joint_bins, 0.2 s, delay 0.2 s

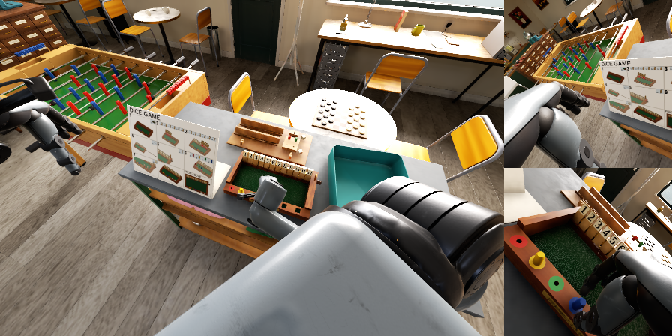R joints -29 17 -24 124 -26 -75 66, 363 -267 57, -3 3 -100, 76 -65 -5, 13, tips 17 25 124, 25 65 125, 6 44 69, -13 41 62. L joints 60 65 -39 134 61 -98 72, 516 123 437, 0 0 -100, -100 0 0, 96, tips 17 13 122, 29 -106 123, 6 -107 125, -18 -107 121. Torso joints 802. Base. Head -34 54. Camera 111 -41 707, 49 -33 -81, -56 -83 0

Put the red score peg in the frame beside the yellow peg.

137 129 139 138 139 112 118 47 128 128 128 128 128 128 128 128 129 128 128 129 128 127 127 128 128 128 128 255 128 128 128 128 128 128 128 128 128 128 128 128 128 128 128 128 128 128
